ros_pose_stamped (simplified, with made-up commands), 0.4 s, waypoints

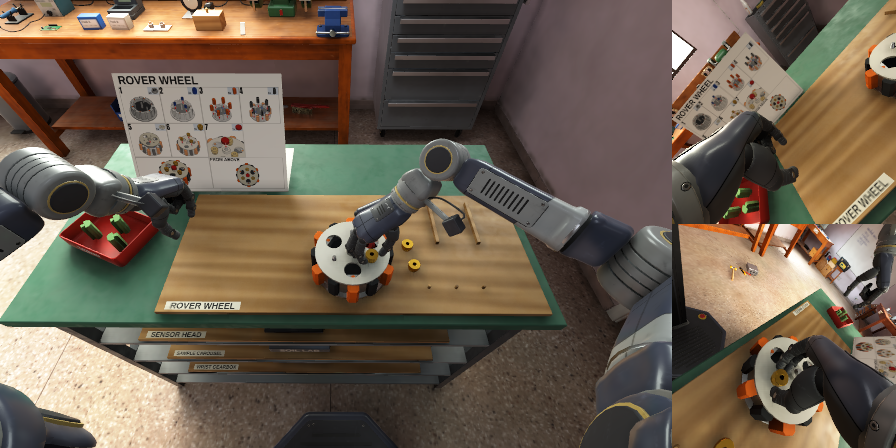R 453 -74 96, -1 -1 -100, -28 96 0, 27, tips 16 25 124, 24 67 125, 7 68 126, -10 41 57, -22 42 51. L 474 295 174, 0 0 -100, -96 26 0, 23, tips 15 -20 125, 15 -73 126, 7 -44 74, -10 -40 66, -21 -39 60. Base. Head 0 52. Camera 109 0 638, 61 0 -79, 0 -100 0
right_pose: {position: {x: 0.4526, y: -0.0741, z: 0.0964}, orientation: {x: 0.141, y: -0.990, z: 0.002, w: 0.003}}
right_gripper: {position: 0.0273}
right_thumb: {thumb_x: 0.0165, thumb_y: 0.0251, thumb_z: 0.1239}
right_index: {index_x: 0.0242, index_y: 0.0666, index_z: 0.1254}
right_middle: {middle_x: 0.0066, middle_y: 0.0682, middle_z: 0.1255}
right_ring: {ring_x: -0.0099, ring_y: 0.0412, ring_z: 0.0570}
right_little: {little_x: -0.0218, little_y: 0.0418, little_z: 0.0513}
left_pose: {position: {x: 0.4741, y: 0.2950, z: 0.1737}, orientation: {x: -0.607, y: 0.795, z: 0.001, w: 0.001}}
left_gripper: {position: 0.0235}
left_thumb: {thumb_x: 0.0147, thumb_y: -0.0200, thumb_z: 0.1246}
left_index: {index_x: 0.0149, index_y: -0.0734, index_z: 0.1257}
left_middle: {middle_x: 0.0065, middle_y: -0.0436, middle_z: 0.0738}
left_ring: {ring_x: -0.0095, ring_y: -0.0401, ring_z: 0.0661}
left_little: {little_x: -0.0211, little_y: -0.0389, little_z: 0.0599}
base: {forward: 0.0000, left: 0.0000, turn_left: 0.000}
head: {pan: 0.002, tilt: 0.907}

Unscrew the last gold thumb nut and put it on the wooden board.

right_pose: {position: {x: 0.4522, y: -0.0733, z: 0.0968}, orientation: {x: -0.242, y: -0.970, z: -0.001, w: 0.001}}
right_gripper: {position: 0.0277}
right_thumb: {thumb_x: 0.0160, thumb_y: 0.0255, thumb_z: 0.1239}
right_index: {index_x: 0.0241, index_y: 0.0690, index_z: 0.1254}
right_middle: {middle_x: 0.0066, middle_y: 0.0679, middle_z: 0.1255}
right_ring: {ring_x: -0.0099, ring_y: 0.0401, ring_z: 0.0639}
right_little: {little_x: -0.0214, little_y: 0.0408, little_z: 0.0556}
left_pose: {position: {x: 0.4744, y: 0.2961, z: 0.1733}, orientation: {x: -0.607, y: 0.795, z: 0.001, w: 0.002}}
left_gripper: {position: 0.0232}
left_thumb: {thumb_x: 0.0149, thumb_y: -0.0201, thumb_z: 0.1246}
left_index: {index_x: 0.0145, index_y: -0.0732, index_z: 0.1258}
left_middle: {middle_x: 0.0064, middle_y: -0.0429, middle_z: 0.0737}
left_ring: {ring_x: -0.0096, ring_y: -0.0401, ring_z: 0.0657}
left_little: {little_x: -0.0206, little_y: -0.0389, little_z: 0.0600}
base: {forward: 0.0000, left: 0.0001, turn_left: 0.000}
head: {pan: 0.018, tilt: 0.901}
